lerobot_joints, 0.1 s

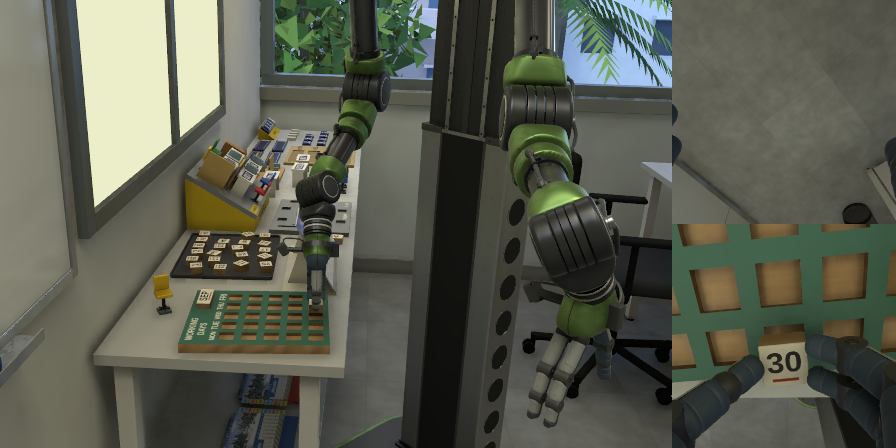R joints -26 -23 88 30 -31 135, 291 -85 61, 0 0 -100, -65 -76 0, 25, tips 0 -21 145, 12 21 146, -12 21 146. L joints 41 32 53 -28 -115 -46, 442 594 234, 0 0 -100, -100 0 0, 126, tips 0 75 145, 12 -74 147, -12 -74 147. Torso joints 840. Base. Camera 1198 956 720, -64 -69 -33, -74 67 3
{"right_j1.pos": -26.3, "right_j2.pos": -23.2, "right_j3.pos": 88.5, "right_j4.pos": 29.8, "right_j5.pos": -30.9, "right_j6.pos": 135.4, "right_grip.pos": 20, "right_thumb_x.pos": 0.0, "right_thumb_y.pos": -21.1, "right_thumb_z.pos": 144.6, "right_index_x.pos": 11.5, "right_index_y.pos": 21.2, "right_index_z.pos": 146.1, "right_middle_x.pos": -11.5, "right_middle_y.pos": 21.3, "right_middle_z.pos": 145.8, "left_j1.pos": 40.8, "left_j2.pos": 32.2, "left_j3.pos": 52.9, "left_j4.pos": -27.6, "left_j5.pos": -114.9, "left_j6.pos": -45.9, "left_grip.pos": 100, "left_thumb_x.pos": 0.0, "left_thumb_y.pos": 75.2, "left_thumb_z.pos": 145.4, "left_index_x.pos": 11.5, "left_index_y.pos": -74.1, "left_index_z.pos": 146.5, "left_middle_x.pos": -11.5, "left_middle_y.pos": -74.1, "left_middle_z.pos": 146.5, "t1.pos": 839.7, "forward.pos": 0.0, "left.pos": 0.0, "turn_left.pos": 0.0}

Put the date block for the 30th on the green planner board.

{"right_j1.pos": -27.2, "right_j2.pos": -22.3, "right_j3.pos": 86.4, "right_j4.pos": 28.2, "right_j5.pos": -29.8, "right_j6.pos": 137.4, "right_grip.pos": 8, "right_thumb_x.pos": 0.0, "right_thumb_y.pos": -12.1, "right_thumb_z.pos": 141.6, "right_index_x.pos": 11.5, "right_index_y.pos": 12.7, "right_index_z.pos": 143.5, "right_middle_x.pos": -11.5, "right_middle_y.pos": 14.0, "right_middle_z.pos": 143.4, "left_j1.pos": 40.8, "left_j2.pos": 32.2, "left_j3.pos": 52.9, "left_j4.pos": -27.6, "left_j5.pos": -114.9, "left_j6.pos": -45.9, "left_grip.pos": 100, "left_thumb_x.pos": 0.0, "left_thumb_y.pos": 75.2, "left_thumb_z.pos": 145.4, "left_index_x.pos": 11.5, "left_index_y.pos": -74.1, "left_index_z.pos": 146.5, "left_middle_x.pos": -11.5, "left_middle_y.pos": -74.1, "left_middle_z.pos": 146.5, "t1.pos": 839.7, "forward.pos": 0.0, "left.pos": 0.0, "turn_left.pos": 0.0}
